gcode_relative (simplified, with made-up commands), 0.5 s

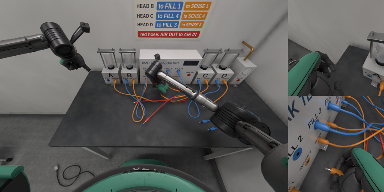R 551 -82 885, 37 31 -88, -3 -94 -34, 1, tips 17 35 106, 18 57 108, 7 45 62, -10 44 55, -22 42 50. L 531 298 1048, 21 -16 -96, -58 -82 1, 14, tips 17 -27 106, 17 -67 107, 7 -44 74, -10 -40 66, -21 -39 60. Base. Head 0 47. Camera 109 0 1351, 63 0 -78, 0 -100 0

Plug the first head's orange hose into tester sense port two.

T1 G91 G1 X1.5 Y0.3 Z-0.9 A0.0 B0.0 C0.0 S0.0
T1 M100 (thumb) -0.1 -1.1 0.0
T1 M100 (index) -0.5 2.3 1.9
T1 M100 (middle) 0.0 0.0 1.1
T1 M100 (little) -0.2 -0.7 1.7
T2 G91 G1 X0.0 Y0.0 Z0.0 A0.0 B0.0 C0.0 S14.0
